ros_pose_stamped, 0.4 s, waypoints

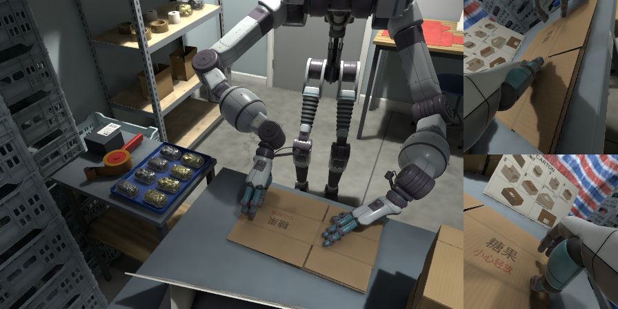R 879 -170 42, 32 -7 -94, 93 -18 33, 55, tips 21 21 153, 30 96 154, 6 96 154. L 883 173 -17, 19 -5 -98, -52 84 -14, 36, tips 73 -128 92, 37 -178 118, 6 -191 124. Base. Camera 1673 34 913, -74 -26 -62, -29 96 -5
right_pose: {position: {x: 0.8791, y: -0.1703, z: 0.0417}, orientation: {x: 0.761, y: 0.627, z: 0.106, w: 0.131}}
right_gripper: {position: 0.0548}
right_thumb: {thumb_x: 0.0210, thumb_y: 0.0209, thumb_z: 0.1527}
right_index: {index_x: 0.0297, index_y: 0.0959, index_z: 0.1543}
right_middle: {middle_x: 0.0057, middle_y: 0.0964, middle_z: 0.1540}
left_pose: {position: {x: 0.8833, y: 0.1732, z: -0.0174}, orientation: {x: -0.276, y: 0.956, z: -0.050, w: 0.086}}
left_gripper: {position: 0.0362}
left_thumb: {thumb_x: 0.0729, thumb_y: -0.1281, thumb_z: 0.0917}
left_index: {index_x: 0.0368, index_y: -0.1784, index_z: 0.1183}
left_middle: {middle_x: 0.0057, middle_y: -0.1909, middle_z: 0.1244}
base: {forward: 0.0000, left: 0.0000, turn_left: 0.000}

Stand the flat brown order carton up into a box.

right_pose: {position: {x: 0.8283, y: -0.1607, z: 0.0337}, orientation: {x: 0.760, y: 0.627, z: 0.108, w: 0.133}}
right_gripper: {position: 0.0576}
right_thumb: {thumb_x: 0.0216, thumb_y: 0.0176, thumb_z: 0.1529}
left_pose: {position: {x: 0.8326, y: 0.1830, z: -0.0247}, orientation: {x: -0.275, y: 0.956, z: -0.046, w: 0.085}}
left_gripper: {position: 0.0353}
left_thumb: {thumb_x: 0.0719, thumb_y: -0.1280, thumb_z: 0.0917}
left_index: {index_x: 0.0373, index_y: -0.1774, index_z: 0.1195}
left_middle: {middle_x: 0.0063, middle_y: -0.1896, middle_z: 0.1260}
base: {forward: 0.0001, left: -0.0001, turn_left: 0.000}
